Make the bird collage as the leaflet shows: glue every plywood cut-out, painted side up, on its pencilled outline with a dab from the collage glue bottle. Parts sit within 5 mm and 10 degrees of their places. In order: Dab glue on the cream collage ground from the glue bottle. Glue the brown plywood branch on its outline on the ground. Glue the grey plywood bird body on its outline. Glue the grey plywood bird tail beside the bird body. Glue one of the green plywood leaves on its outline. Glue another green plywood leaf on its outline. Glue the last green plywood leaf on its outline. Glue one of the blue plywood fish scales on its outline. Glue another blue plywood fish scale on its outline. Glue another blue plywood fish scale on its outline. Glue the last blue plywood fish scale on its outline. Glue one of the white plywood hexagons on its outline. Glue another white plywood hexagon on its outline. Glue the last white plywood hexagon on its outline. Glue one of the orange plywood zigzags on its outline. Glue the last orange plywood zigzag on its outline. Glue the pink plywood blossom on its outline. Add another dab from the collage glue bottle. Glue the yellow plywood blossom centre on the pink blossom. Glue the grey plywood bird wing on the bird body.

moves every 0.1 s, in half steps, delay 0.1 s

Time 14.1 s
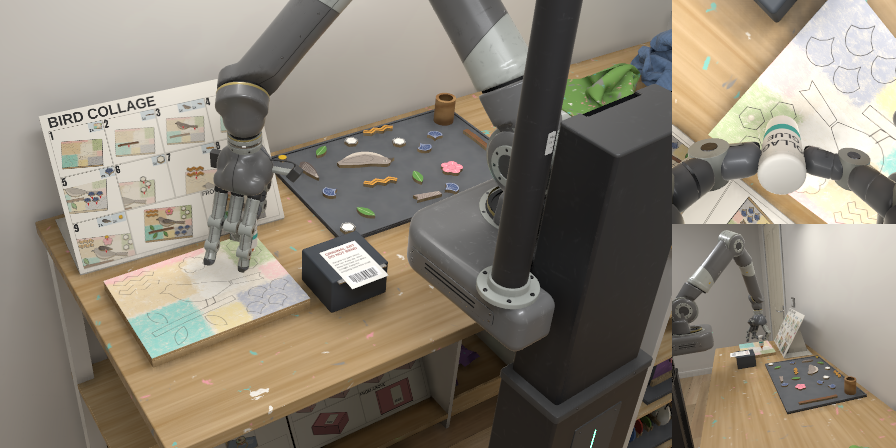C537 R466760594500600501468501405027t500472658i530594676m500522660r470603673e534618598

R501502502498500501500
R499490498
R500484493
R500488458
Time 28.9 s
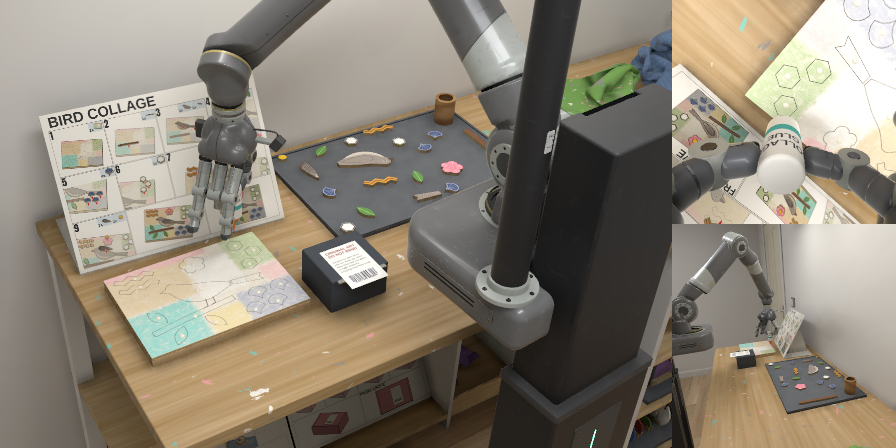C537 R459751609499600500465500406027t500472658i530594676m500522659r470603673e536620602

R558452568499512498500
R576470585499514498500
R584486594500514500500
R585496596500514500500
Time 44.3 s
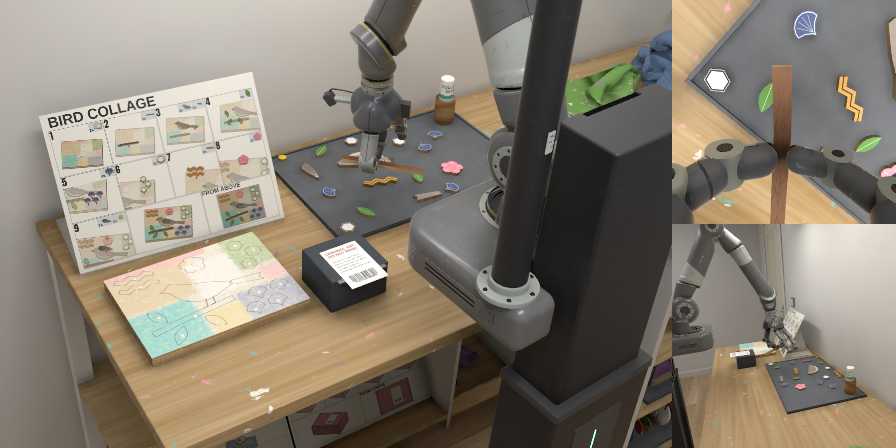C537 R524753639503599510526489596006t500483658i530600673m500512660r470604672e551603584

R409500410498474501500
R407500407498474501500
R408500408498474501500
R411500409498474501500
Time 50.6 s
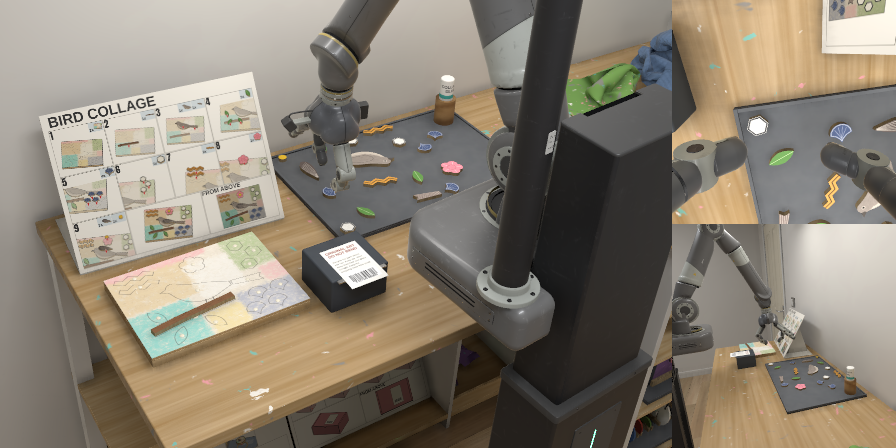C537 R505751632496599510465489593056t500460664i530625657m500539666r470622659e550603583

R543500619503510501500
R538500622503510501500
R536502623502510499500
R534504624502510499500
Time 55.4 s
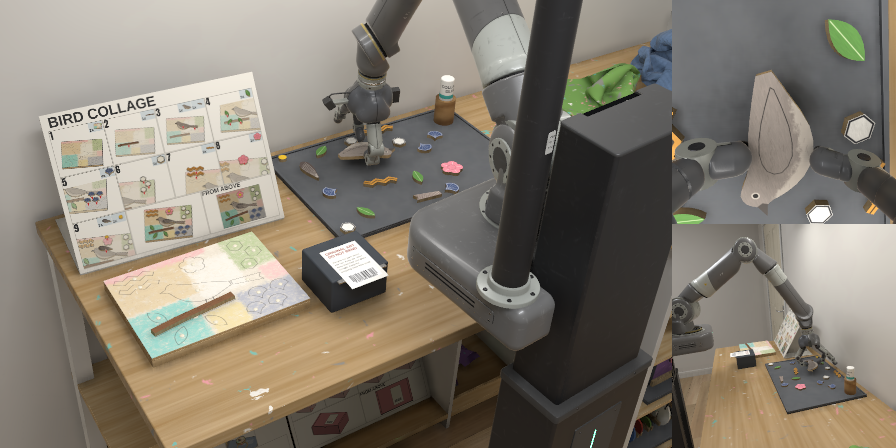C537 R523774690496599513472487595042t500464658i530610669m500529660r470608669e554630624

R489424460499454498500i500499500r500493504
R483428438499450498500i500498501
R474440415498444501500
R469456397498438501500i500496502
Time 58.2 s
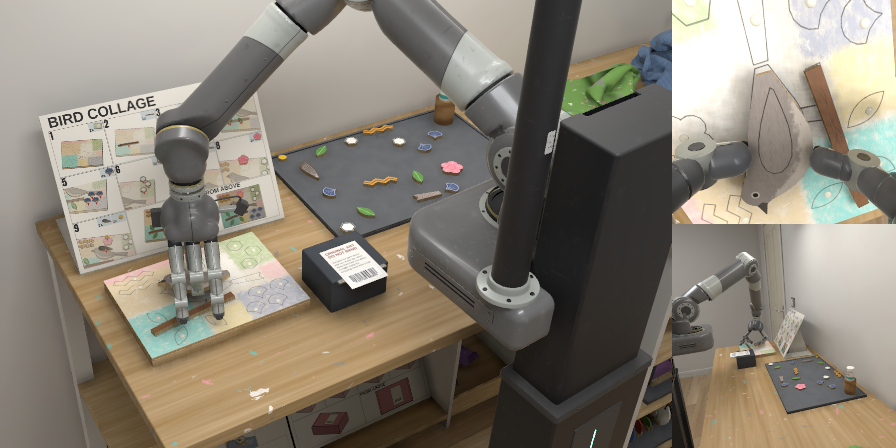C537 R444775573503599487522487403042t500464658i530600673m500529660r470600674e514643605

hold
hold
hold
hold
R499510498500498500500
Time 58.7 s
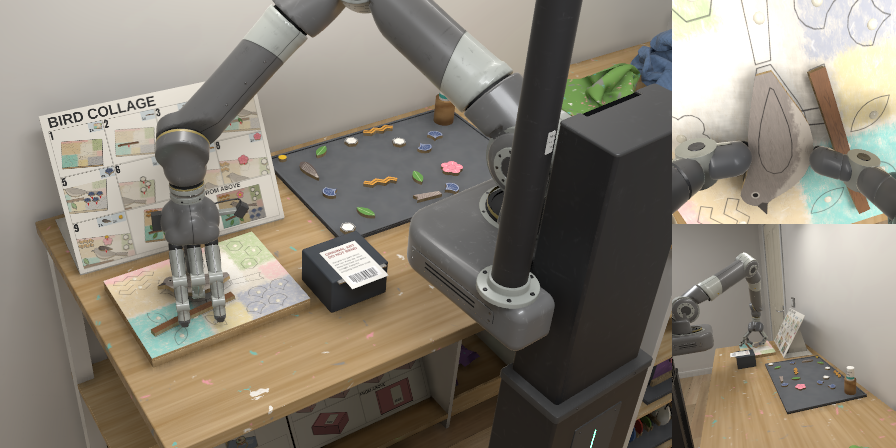C537 R444775573503599487522487403042t500464658i530600673m500529660r470600674e514643605

R496520498
R496518498
R500512500
Rt500502500m500493497
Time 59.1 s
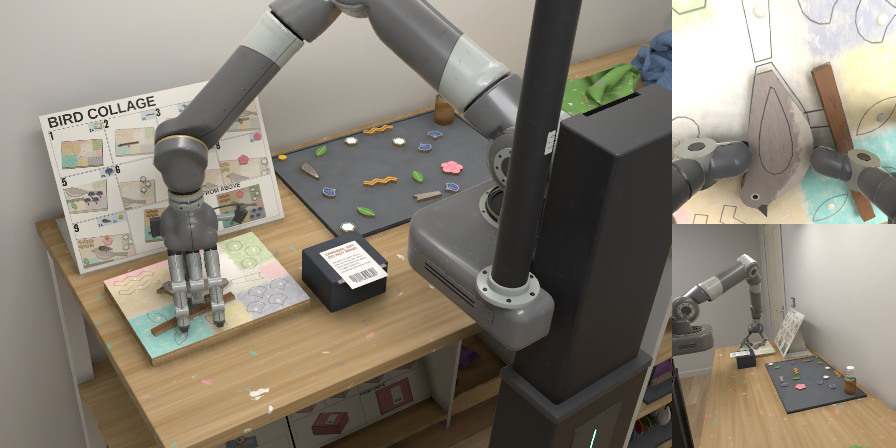C537 R444778573503599487523487403042t500464658i530600673m500530660r470600674e513645605

hold
hold
R506504501
R508502502e505504511
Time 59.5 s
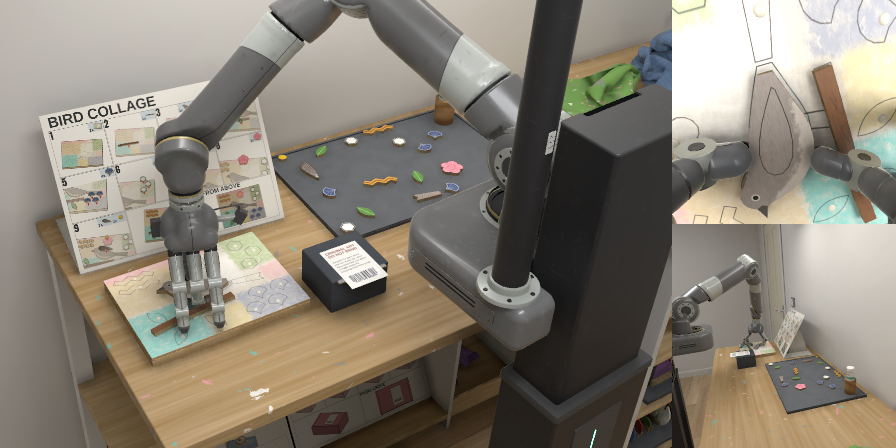C537 R444778573503599488523487403042t500464657i530600673m500530660r470600674e513645605

R508504502e505506511
Re500506504
R504506502
hold
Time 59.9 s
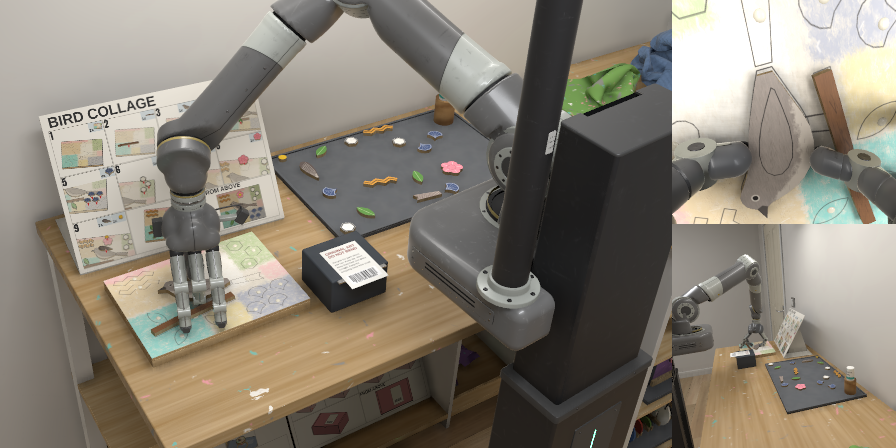C537 R444779573503599488523488403042t500464657i530600673m500530660r470600674e513646606

hold
Rt500501500m500496498
R503506501t500499500m500499500
Rt500499502m500501500
Rt500498504m500503500
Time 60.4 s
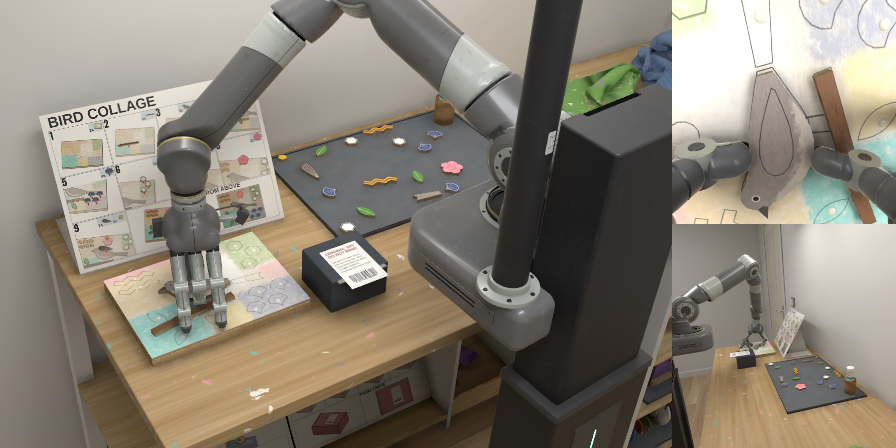C537 R445779573503599488523488403042t500464657i530600673m500530660r470600674e513646606

hold
hold
hold
R504486502499504498500t500497502
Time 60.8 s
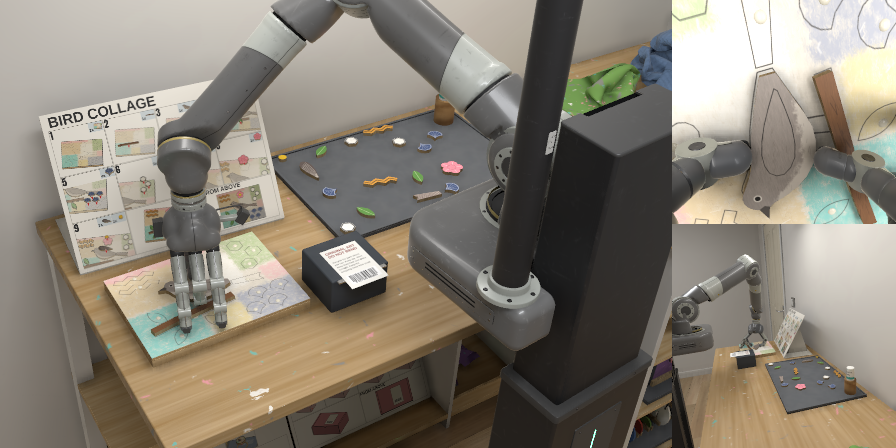C537 R445779573503599488523488403045t500464659i530600673m500533660r470600674e513645606

R509468506499512498500
R530464522498528501500t500499500i500508496m500503501r500508496
R555472539498544501500t500501498i500516490r500515491
R573484554500554500500i500519488m500502501r500516490
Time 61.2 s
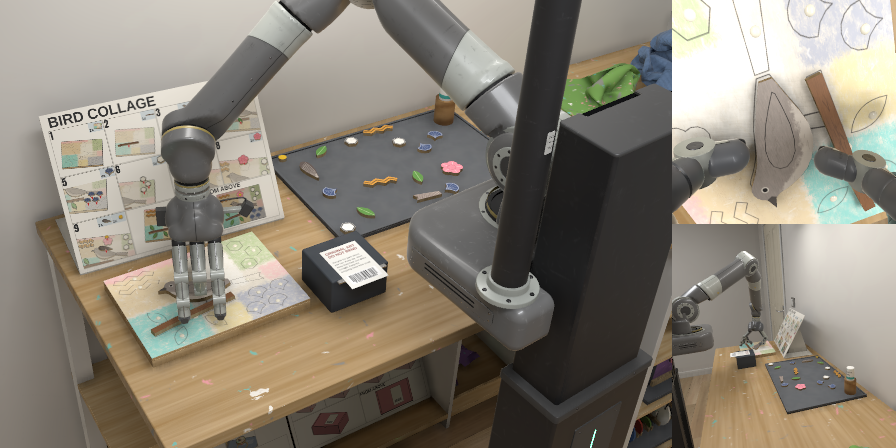C537 R448774575501599488512488401048t500462661i530601673m500533660r470601673e518640607

R582494560500560500500i500514490r500515489
R585500562500564500500i500510492r500511491
R587500564499564498500i500506495r500508493
R587500564501564497500r500505496
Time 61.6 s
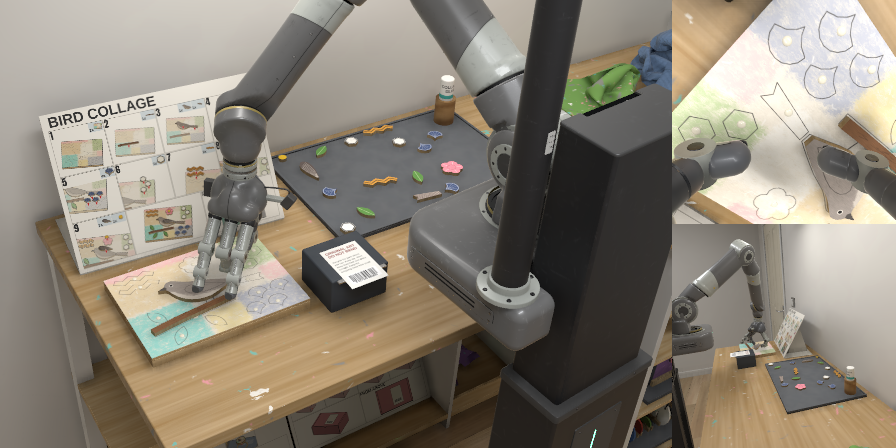C537 R465772588495599489467488407049t500463659i530620661m500535661r470619661e532628609

R585500562501564497500
R584500561500564500500i500501499
R587500564500564500500
R587500564501564497500
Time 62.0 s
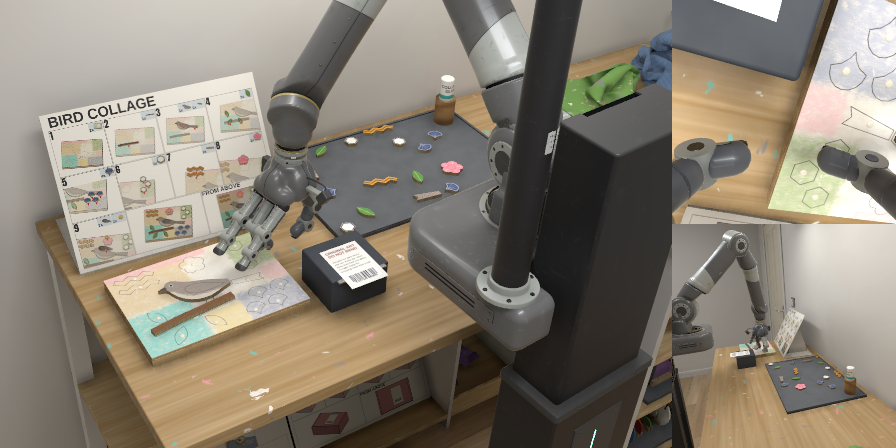C537 R484772602490599492425488435049t500463659i530624657m500535661r470625657e544619607

R584500563501564497500t500499500
R584500563501564497500
R585500562501562497500
R587500564502564499500
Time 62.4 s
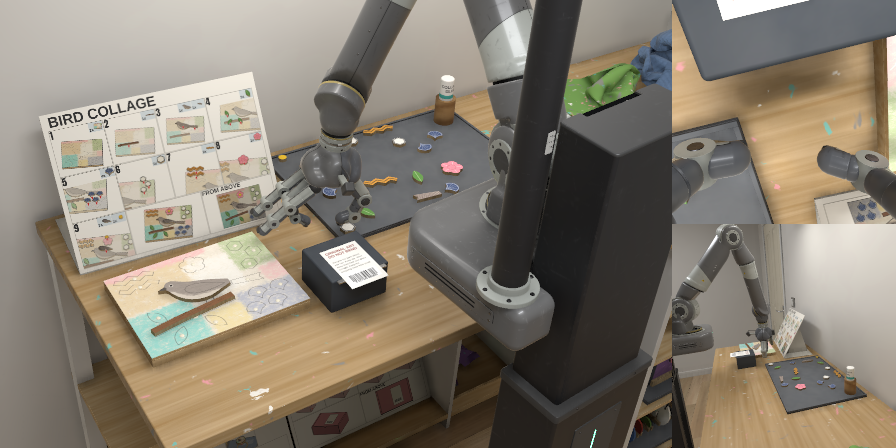C537 R503771617489599497403489480049t500463659i530625657m500535661r470625657e553614606

R585500565502564499500
R585500562499564498500
R587500564499564498500
R587500564501564497500
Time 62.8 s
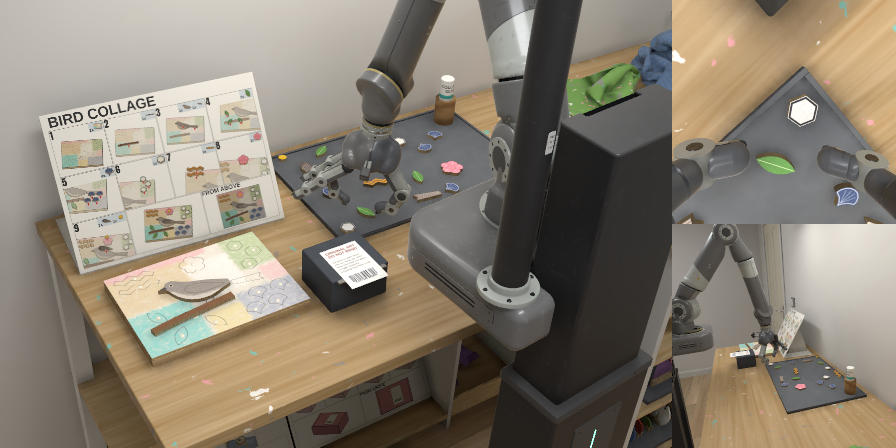C537 R523772631489599503405489530049t500463659i530625657m500535661r470625657e561612606

R584498563501562497500
R580498561502560499500
R578500558502558499500
R568504550499550498500
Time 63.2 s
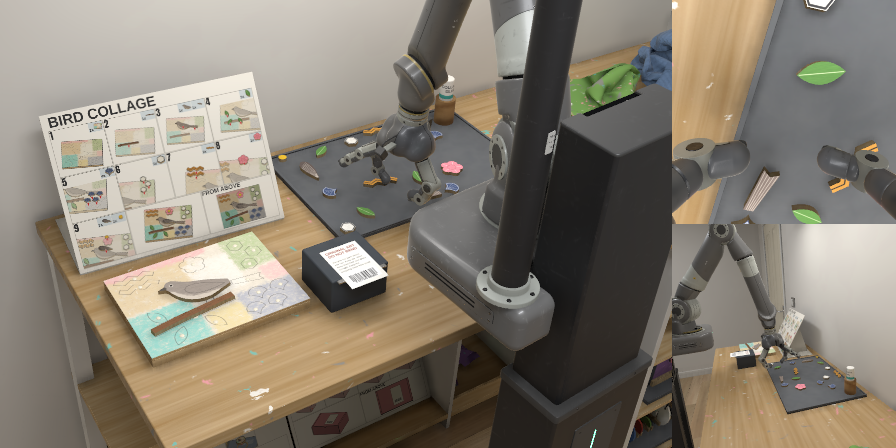C537 R542771646493599507431490572049t500463659i530625657m500535661r470625657e568612608

R556506541499542498500
R541512529502532499500
R526514519502522499500
R511510510500512500500
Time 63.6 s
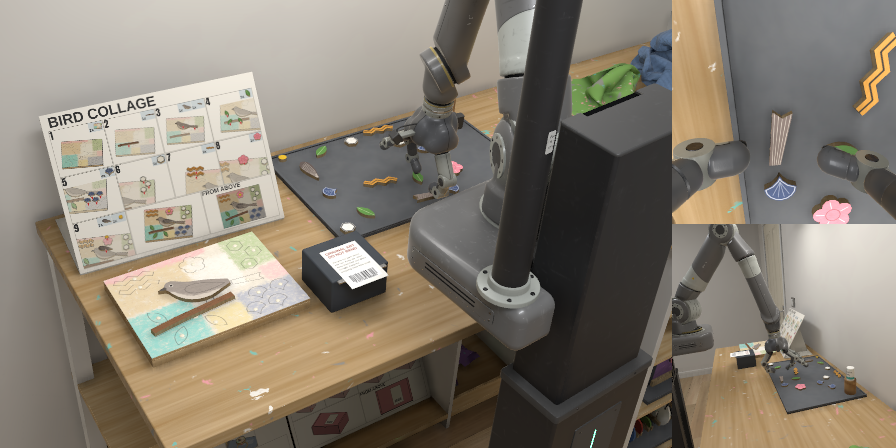C537 R555773655496600509459490591049t500463659i530625657m500535661r470625657e571614611

hold
hold
hold
R500504500t500508499m500492499
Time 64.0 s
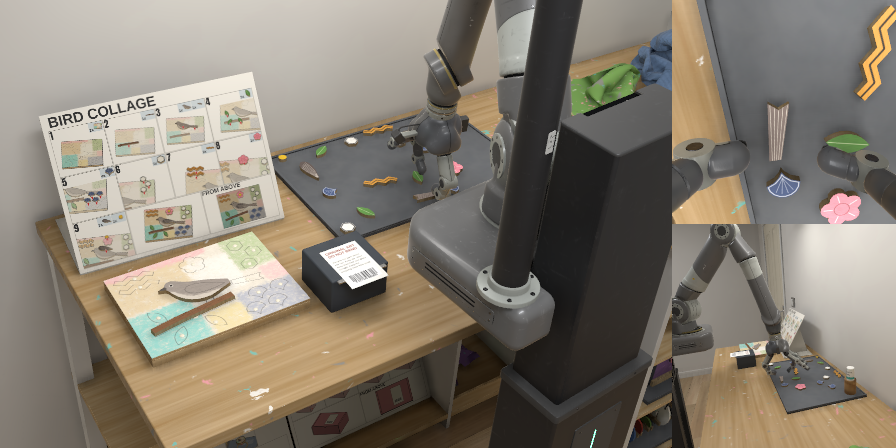C537 R556774656496600509464490593049t500463659i530625657m500535661r470625657e571615613

R500510500t500512499m500488499
R500512500
R500512500t500506499m500494499
R500510500502498499500t500503500m500496500
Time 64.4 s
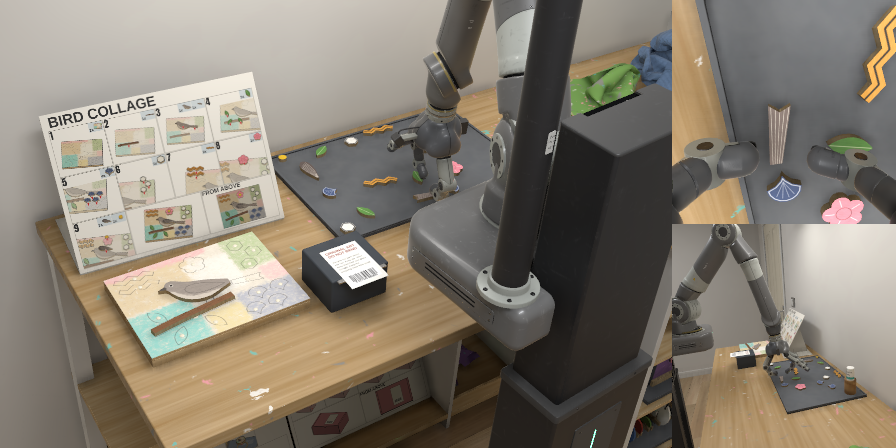C537 R556776656496600509464490593031t500471658i530625657m500526660r470625657e571616614

R500512500t500502500
R499520498
R500526500t500499499m500498499
R500522500t500501499i500495504m500495498r500497503
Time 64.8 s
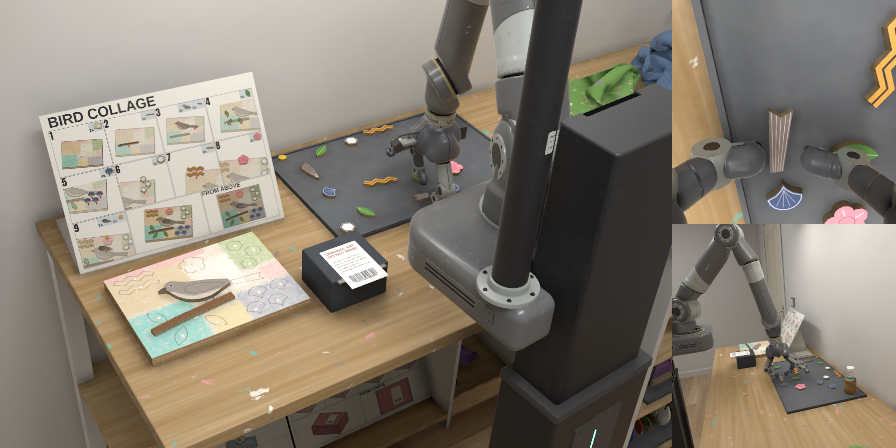C537 R556779656496600509463490592025t500474658i530625657m500522660r470625657e569618616

R500516500i500500501m500499499r500499500
R500508500t500502499i500496503m500497499r500498502
Rt500502501i500503498m500503501r500502498
R500504500500500500500
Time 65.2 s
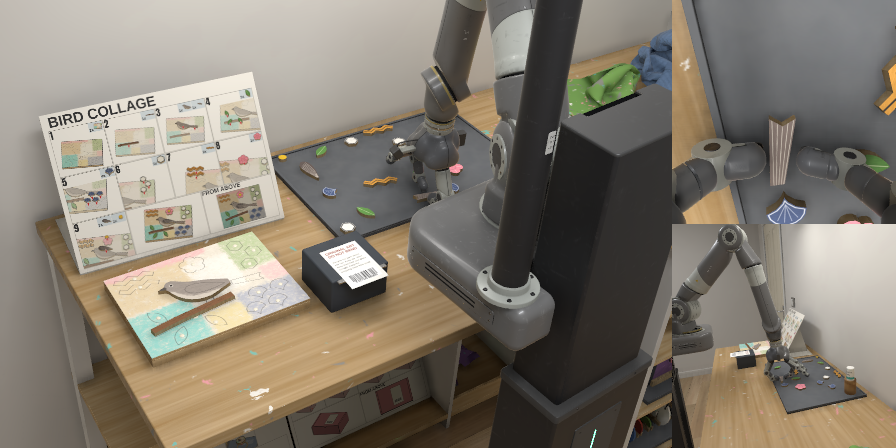C537 R556783656497600509463490592021t500475657i530623658m500519659r470623659e568621619

hold
Rt500504501m500496501
Rt500505500
Rt500505500m500495500
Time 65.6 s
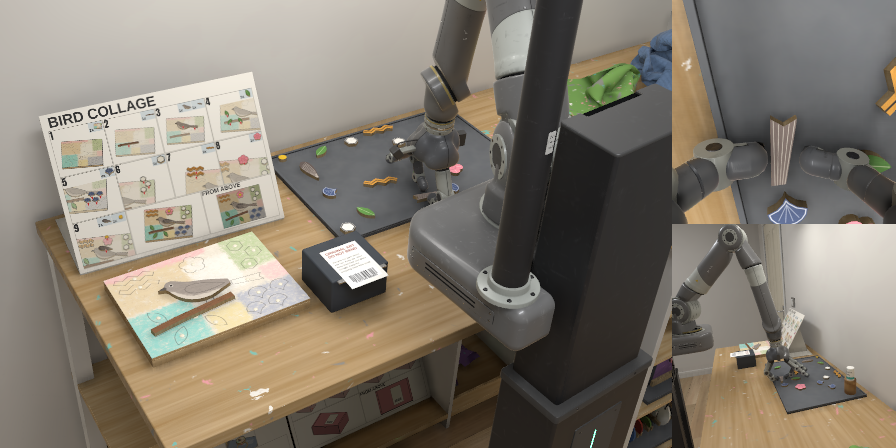C537 R556783656497600508463491592022t500476658i530625657m500521660r470622660e568621619

Rt500505500m500495500
Rm500495500
Rt500504500m500495500
Rt500504500m500495500
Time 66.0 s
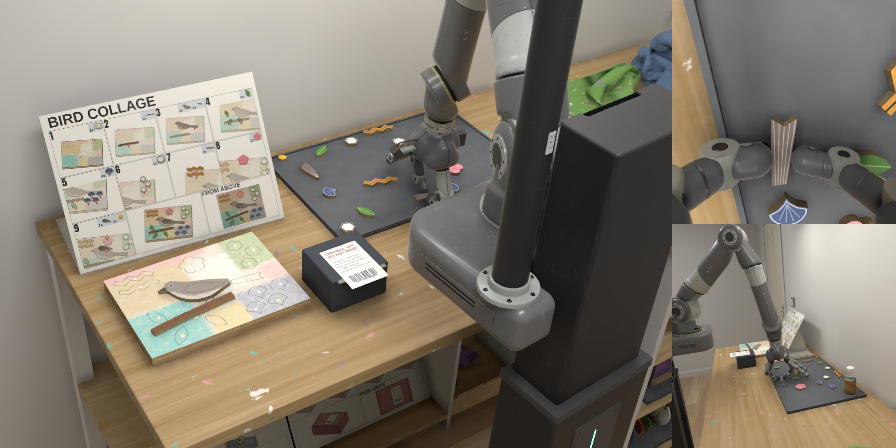C537 R556783656497600508463491592012t500480658i530625657m500515660r470622660e568621619

Rt500500499m500498499
Rt500502498i500497503m500496497r500500499
Ri500493506m500495497r500496503
R500502500t500504498i500491508r500494505
R500490500t500504499i500492507r500495504
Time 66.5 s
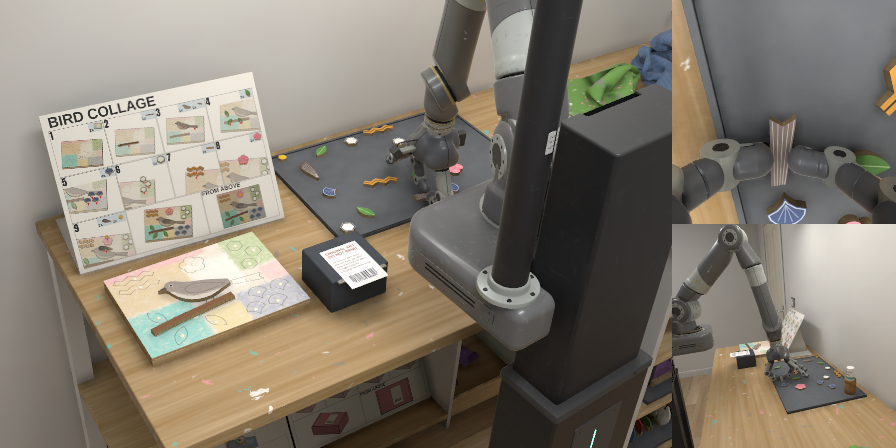C537 R556783656497600509463491592009t500480658i530623659m500513660r470618663e568621619

R500476500500498500500i500492506r500497502
R496466498500488500500
R490462495500476500500
R475464487500464500500
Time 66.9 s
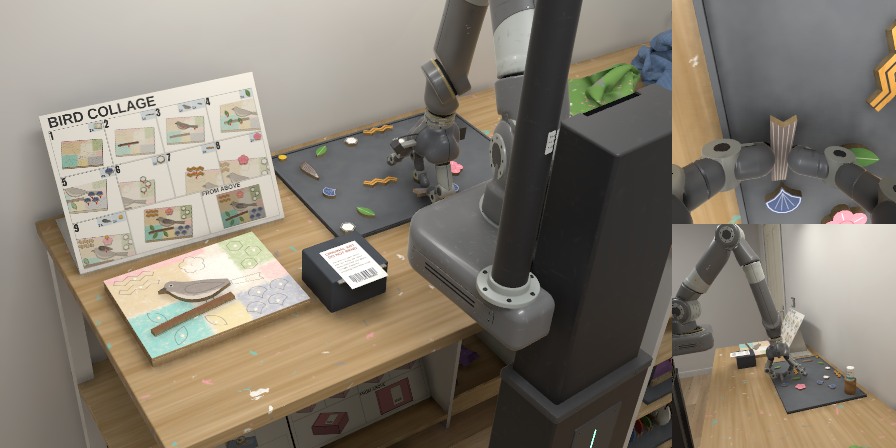C537 R556778656496600509459491591009t500481658i530610669m500513660r470610669e570618616

R459468479500456500500
R442480470500450500500i500503498r500503498
R431492465500444500500
R421500459498438501500
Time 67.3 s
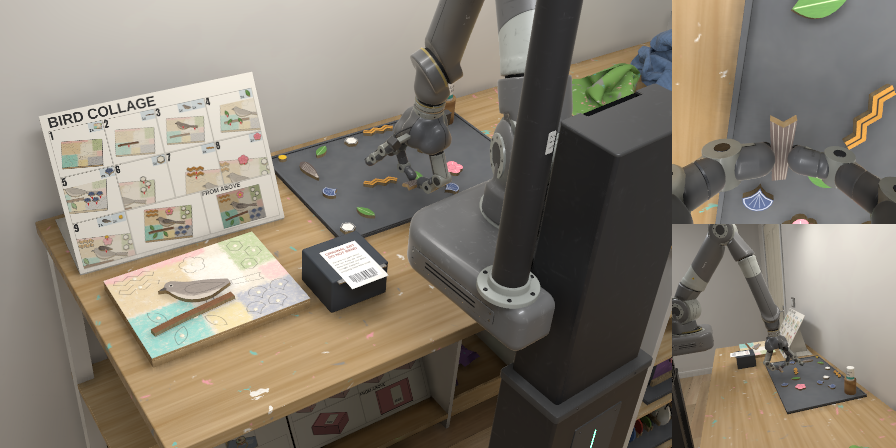C537 R547772652494600508432490572009t500481658i530607671m500513660r470608670e571613610

R417502457498434501500
R416500455500432500500
R413500455500432500500
R413500455500432500500
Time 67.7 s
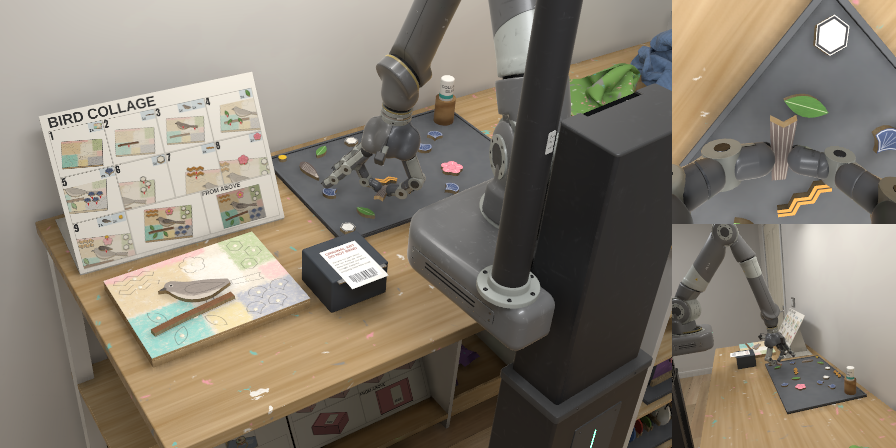C537 R529772642491600503405491530009t500481658i530609670m500513660r470609669e566614610

R416500455498432501500
R418500454498432501500
R418500454498432501500
R417500450500432500500
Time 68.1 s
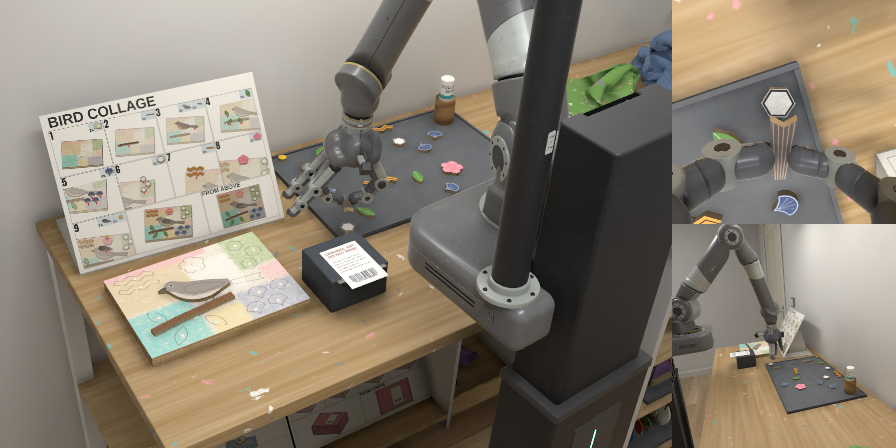C537 R509772632491600498403491476009t500481658i530609670m500513660r470609669e559617612

R419500449500432500500
R421500445498432501500
R425500443498434501500
R427500439499434503500
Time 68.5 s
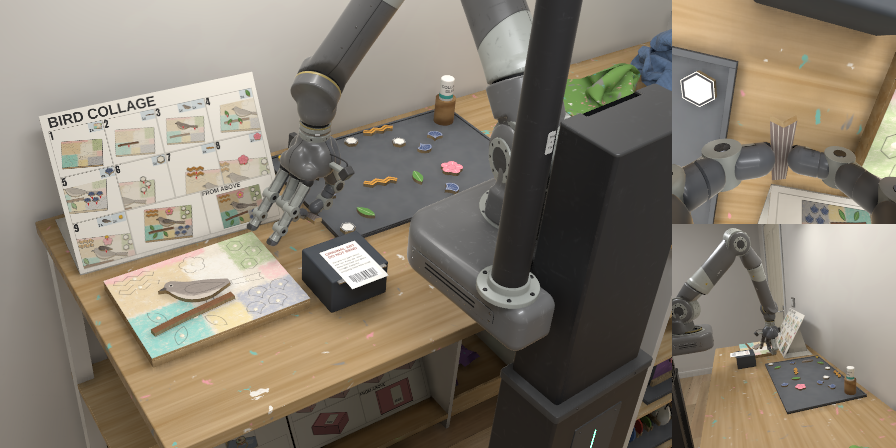C537 R491772620494600493429491430009t500481658i530609670m500513660r470609669e551622615

R429500434501432502500
R437500428500432500500
R447500425500434500500
R459500422500438500500
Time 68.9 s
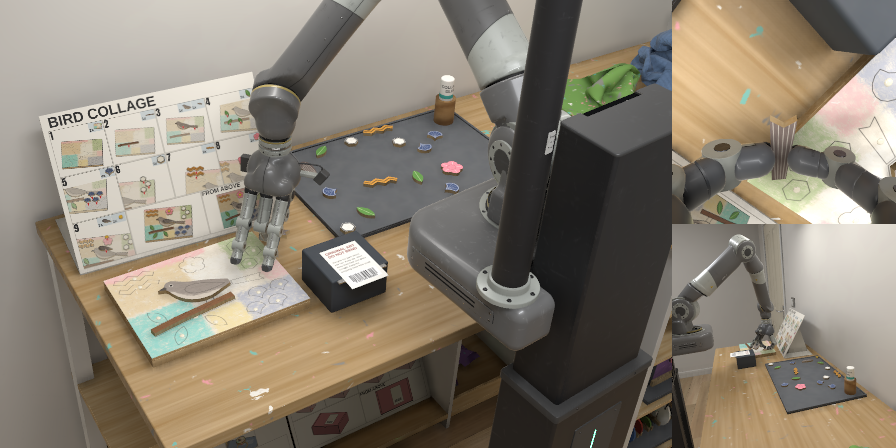C537 R476772605498600491475491404009t500481658i530609670m500513660r470609669e541628615

R469502423498442501500
R476506435498450501500
R482510448500458500500e469520496
R487514463500468500500
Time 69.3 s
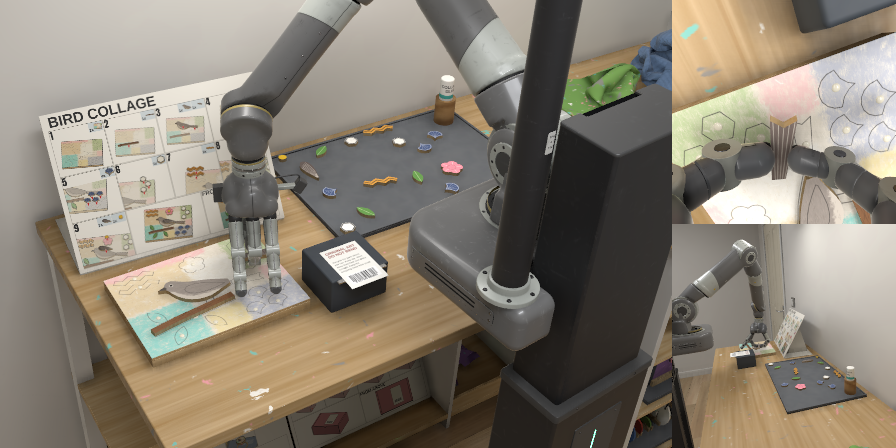C537 R468772588502600490520490403009t500481658i530609670m500513660r470610669e532632613

R492518479500478500500
R498512492498488501500
hold
hold
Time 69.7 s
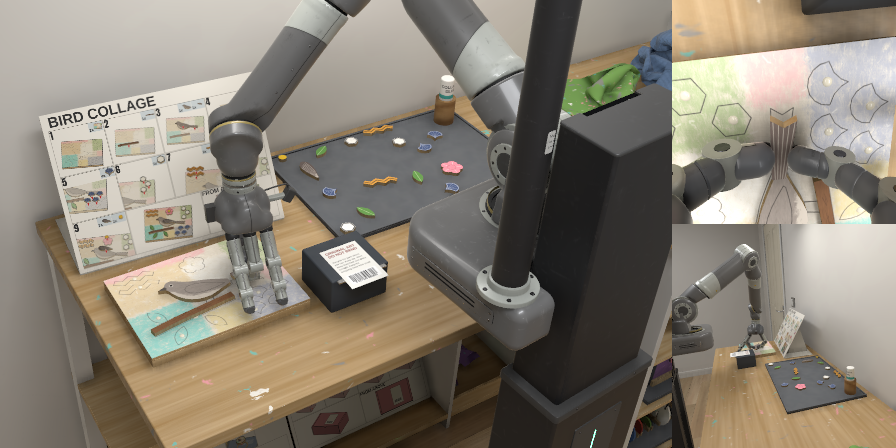C537 R466776583504600491538490408009t500481658i530609670m500513660r470610669e528635613

hold
R502510499
R502520499502502499500
R502518499
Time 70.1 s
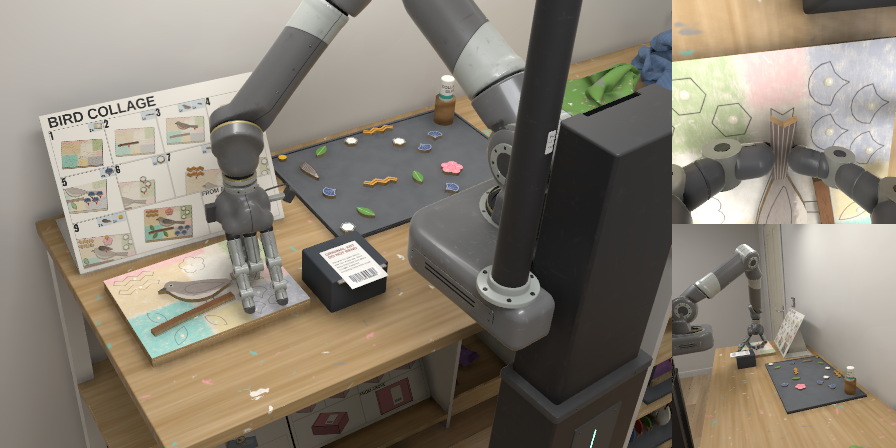C537 R466776583504599491538490408009t500481658i530609670m500513660r470610669e528636613

R499512498
R500506500
hold
hold
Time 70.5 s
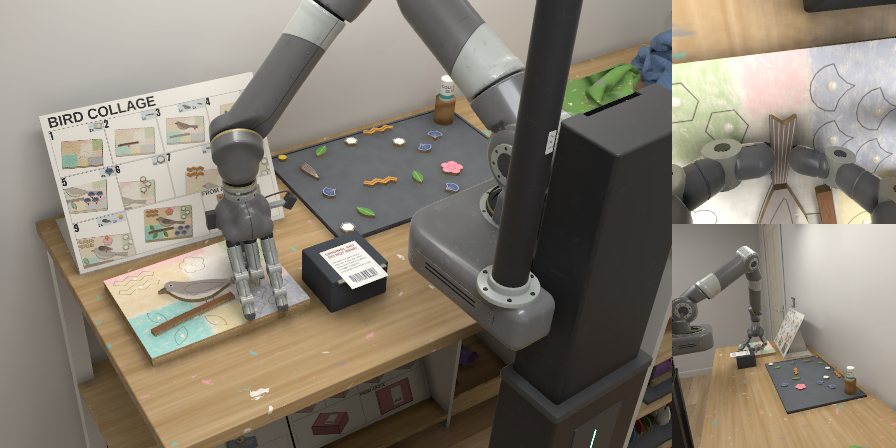C537 R467779583504600491537490408009t500481658i530609670m500513660r470610669e526637613

R500504500t500501499i500501499m500497499
Rt500500501i500501500m500499500r500501500
Rt500498500m500501500
Rt500497500i500501499m500503500
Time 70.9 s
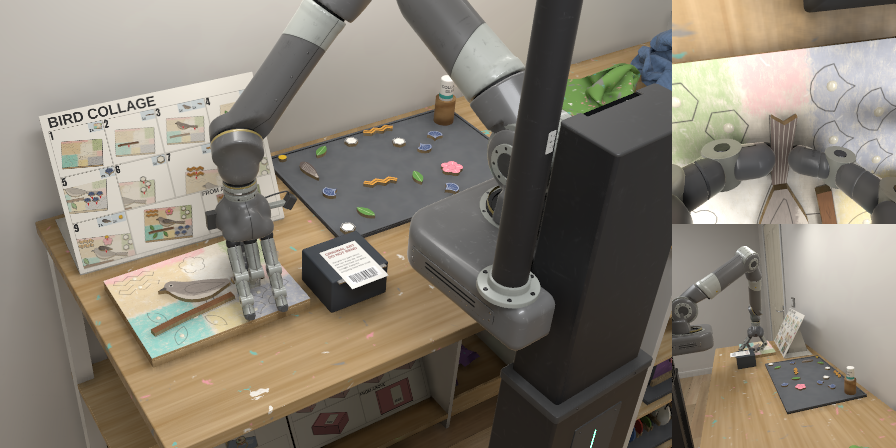C537 R467779583504600491537490408009t500481658i530608670m500513660r470610669e526637612

Rt500496500m500504500r500500501
Ri500498501r500498502
R501496502t500497500i500499501m500504500r500500501
R502480503501504502500t500492501i500509494m500508500r500508494
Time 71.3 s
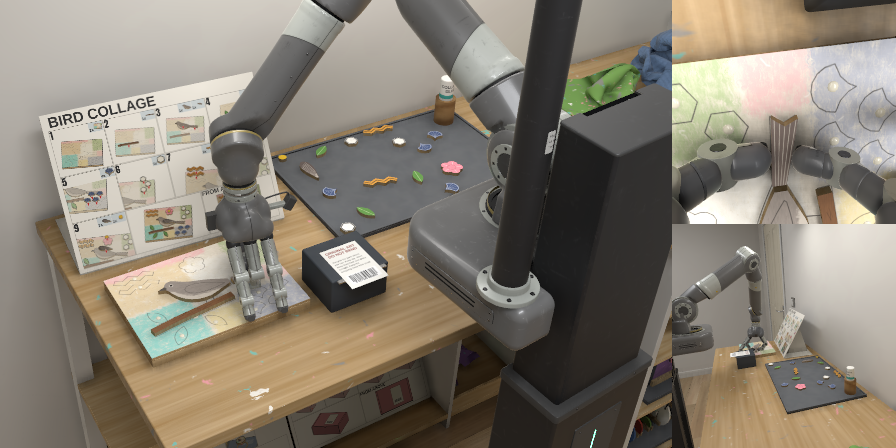C537 R466780583504600491537490408015t500478658i530608670m500516660r470610669e526638613

R505464509501512502500t500495500i500513490r500508494
R518462533500526500500t500497500i500513490
R533474562500542500500r500505496
R545486585503554501500i500506495r500505496
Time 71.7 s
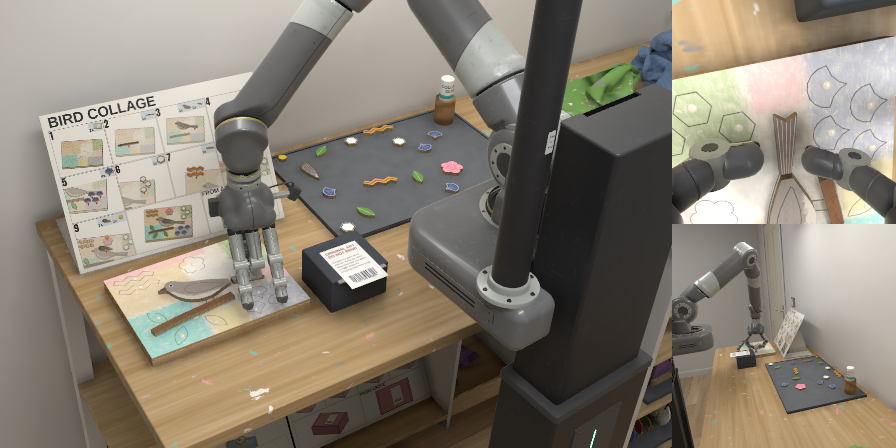C537 R468773586503600492527491404027t500473658i530618662m500524660r470614666e531632612

R554496596502560499500
R556500602502562499500i500502498r500505496
R559500603502562499500r500505496
R561498599504562500500r500505496
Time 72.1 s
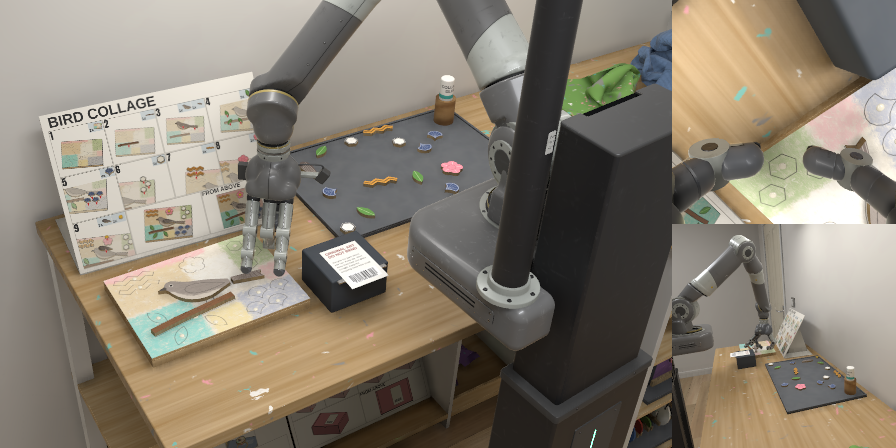C537 R479772607499600493482493402028t500473657i530624658m500524660r470618663e543627615

R565500594503558498500i500502498r500505495
R571500592502540499500i500503497
R580500584502520499500
R591500564
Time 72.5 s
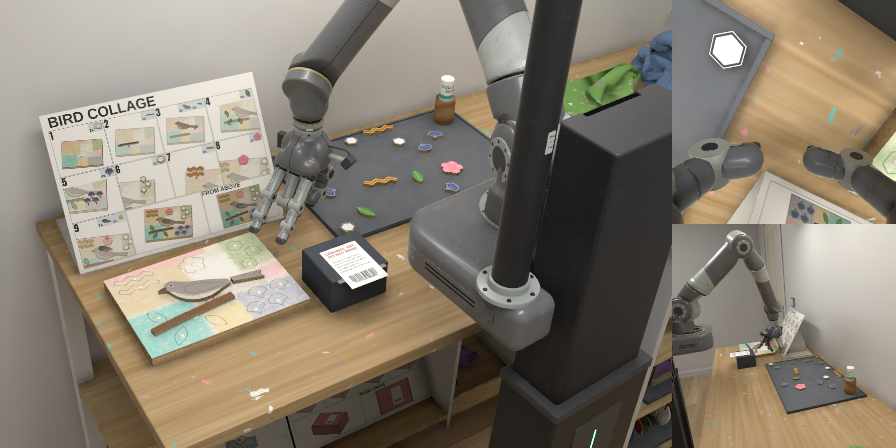C537 R494772629497600495444494417028t500473658i530622659m500524660r470623658e554624618

R595500543
R585502523500500500500
R575506510
R554512504
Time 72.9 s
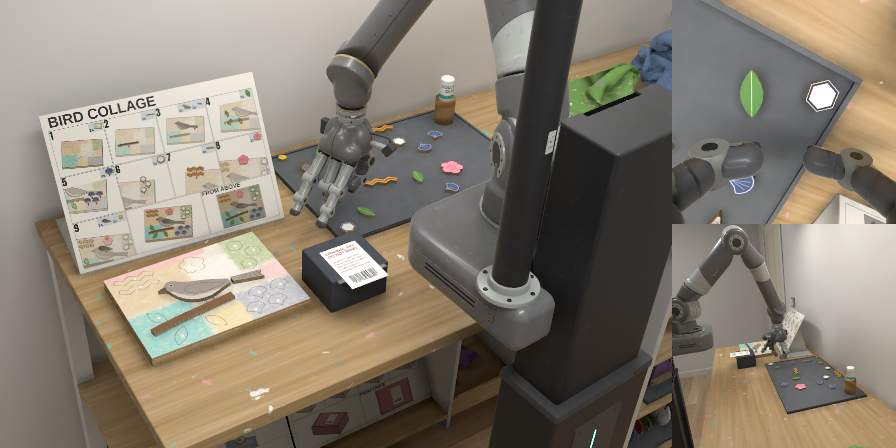C537 R514772639497600496441494419028t500473658i530622659m500524660r470625657e568621620

R534516502
R516512499
R504504500
hold
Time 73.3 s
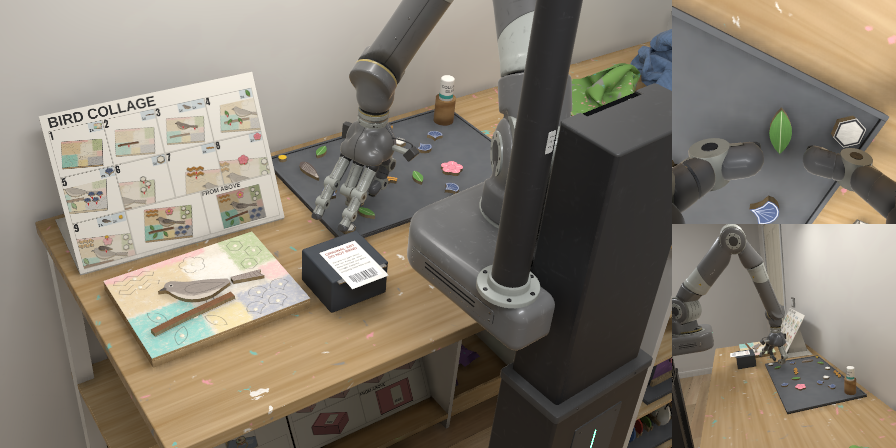C537 R523775640497600496441494419028t500473658i530622659m500524660r470625657e572621620

hold
R500514500e496510509
R502530499e489520516
R501534497e484520517
